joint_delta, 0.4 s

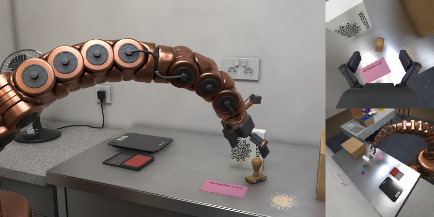R joints 41 16 -19 11 48 18 139, 805 -84 1009, 54 19 -82, 32 -95 -1, 96. Torso joints 562. Camera 218 -911 1361, 35 91 -23, 93 -36 0

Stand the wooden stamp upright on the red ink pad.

R490523500485444494542460
